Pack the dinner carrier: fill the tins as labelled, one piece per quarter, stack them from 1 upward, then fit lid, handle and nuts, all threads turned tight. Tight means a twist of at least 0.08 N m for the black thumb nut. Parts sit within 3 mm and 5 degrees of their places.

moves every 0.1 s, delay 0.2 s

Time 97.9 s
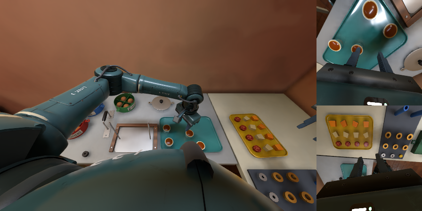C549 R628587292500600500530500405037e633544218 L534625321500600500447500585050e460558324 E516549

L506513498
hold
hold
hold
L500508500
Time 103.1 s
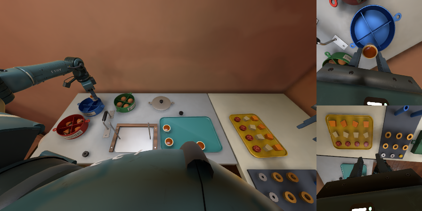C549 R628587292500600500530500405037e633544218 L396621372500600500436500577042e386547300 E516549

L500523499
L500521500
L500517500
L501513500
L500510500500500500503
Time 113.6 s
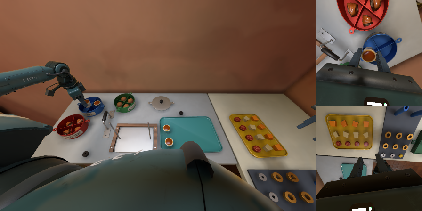C549 R628587292500600500530500405037e633544218 L388618354501600500436500577042e374544282 E516549

L484504506
hold
hold
hold
hold
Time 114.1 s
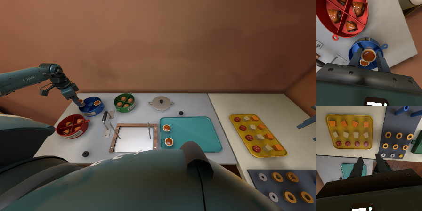C549 R628587292500600500530500405037e633544218 L378621357500600501437500577042e376546285 E516549

hold
L501500499
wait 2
L500500500
hold
L500501500
L500508500500501501500
L501515500
L501521500e503501507
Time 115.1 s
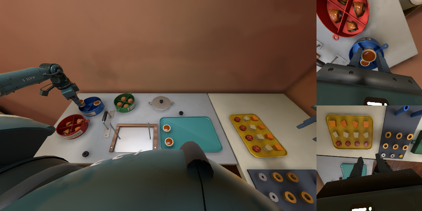C549 R628587292500600500530500405037e633544218 L378621357500600501436500577042e376545285 E516549

L500524500
L499520501500500500500
L500518499
L500513500
L500510500500500500510
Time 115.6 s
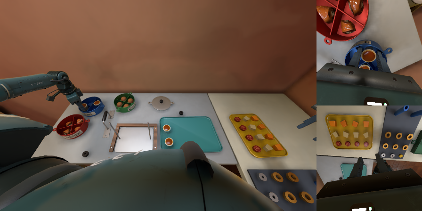C549 R628587292500600500530500405037e633544218 L378631357500600500437499578042e378547288 E516549

L500505500500500500503
L500502500
hold
hold
hold
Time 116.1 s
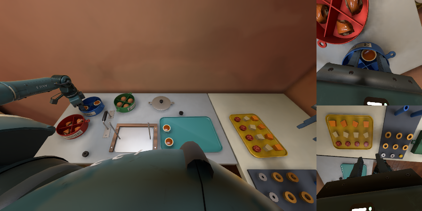C549 R628587292500600500530500405037e633544218 L378636357500600500437500578045e379549289 E516549

hold
hold
L499500499
L499501499500500500497
hold
L500500500500500500496
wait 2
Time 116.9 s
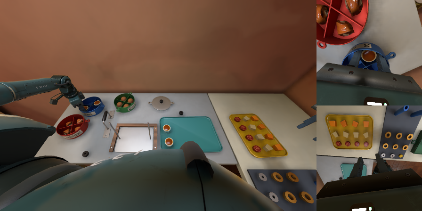C549 R628587292500600500530500405037e633544218 L378636357500600500437499578042e379549289 E516549

L500499501
L501498501500500500496
L502499501500500500509
L502500501500500500510
L501501501500500500503
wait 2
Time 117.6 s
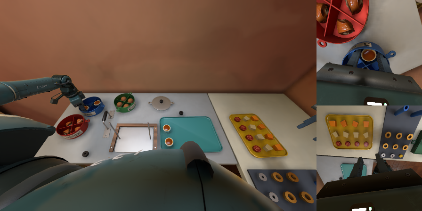C549 R628587292500600500530500405037e633544218 L379636358499600500437499578044e379549290 E516549

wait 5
L499500499
hold
hold
hold
L500494500
L500487500
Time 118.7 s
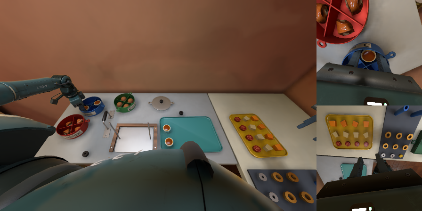C549 R628587292500600500530500405037e633544218 L378636357500600500437499578044e379549289 E516549

L500479501
L502474500500500500506
L514472494
L528473488500499500500
L540477483500498500500
